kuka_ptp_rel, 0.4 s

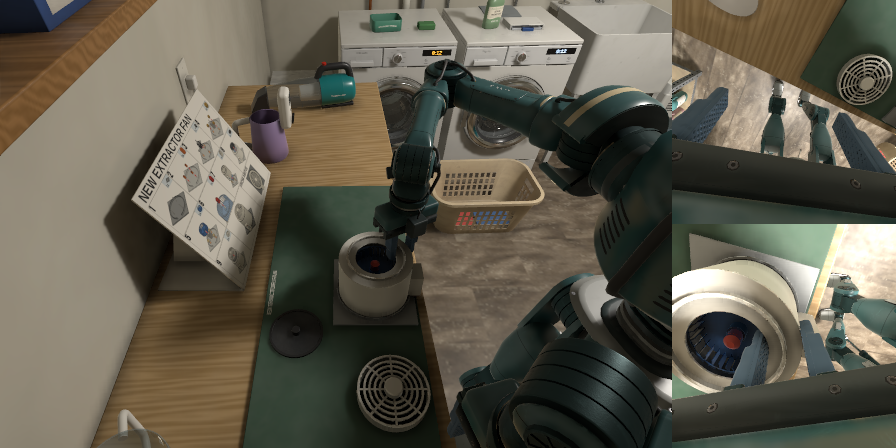R joints 82 68 -85 127 -94 89 137, 356 -262 114, 1 0 -100, -98 -21 -1, 33. L joints 115 41 -100 100 -70 94 -122, 449 172 261, 0 0 -100, 0 -100 0, 110. Torso joints 465. Base. Camera 605 225 709, -17 -69 -70, -97 25 -2

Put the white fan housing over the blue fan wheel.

R: PTP_REL {A1 0.00, A2 -0.15, A3 -0.08, A4 0.10, A5 -0.24, A6 0.10, A7 0.24}
R: GRIP(46.1)
L: PTP_REL {A1 0.01, A2 0.05, A3 0.01, A4 0.04, A5 0.00, A6 0.00, A7 -0.01}
